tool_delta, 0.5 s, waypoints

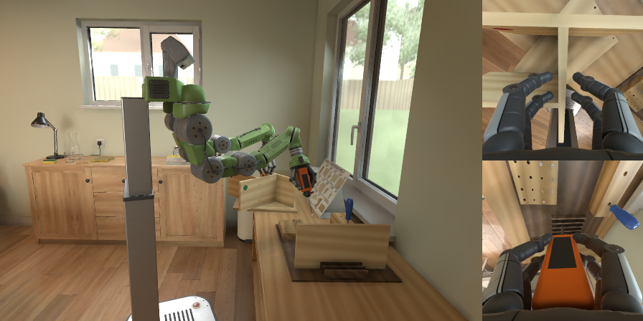R 301 374 1228, 22 90 -39, 97 -19 13, 30, tips 19 -22 144, 18 23 145, -18 26 146, -18 -25 146. L 158 412 1637, 0 100 0, 63 0 -78, 30, tips 19 23 146, 18 -23 147, -18 -23 147, -18 23 147. Base. Camera 1362, 0 20 98, 100 -1 0

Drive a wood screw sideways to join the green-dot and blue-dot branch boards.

R574487473531539540485t499534483i502451466m502450469r502550469 L500500500500500500499t500500500i500500500m500500500r500500500 B500500500
